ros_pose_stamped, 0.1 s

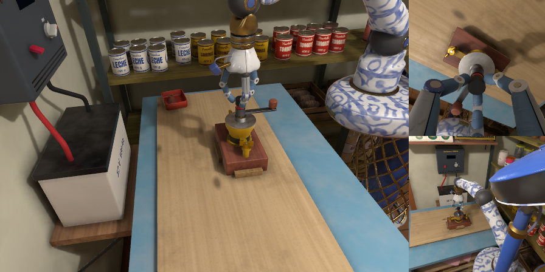R 593 163 206, 0 0 -100, 0 -100 0, 28, tips 0 -22 147, 19 11 146, -19 12 147. Base. Camera 771 828 593, -9 -80 -60, -99 14 -5
pose: {position: {x: 0.5931, y: 0.1635, z: 0.2056}, orientation: {x: -1.000, y: 0.001, z: 0.000, w: 0.001}}
gripper: {position: 0.0279}
thumb: {thumb_x: 0.0000, thumb_y: -0.0215, thumb_z: 0.1470}
index: {index_x: 0.0190, index_y: 0.0111, index_z: 0.1465}
middle: {middle_x: -0.0185, middle_y: 0.0125, middle_z: 0.1465}
base: {forward: 0.0000, left: 0.0000, turn_left: 0.000}

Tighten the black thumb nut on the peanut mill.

pose: {position: {x: 0.5933, y: 0.1636, z: 0.2103}, orientation: {x: -1.000, y: 0.001, z: 0.000, w: 0.001}}
gripper: {position: 0.0451}
thumb: {thumb_x: 0.0000, thumb_y: -0.0336, thumb_z: 0.1465}
index: {index_x: 0.0285, index_y: 0.0167, index_z: 0.1464}
middle: {middle_x: -0.0286, middle_y: 0.0170, middle_z: 0.1465}
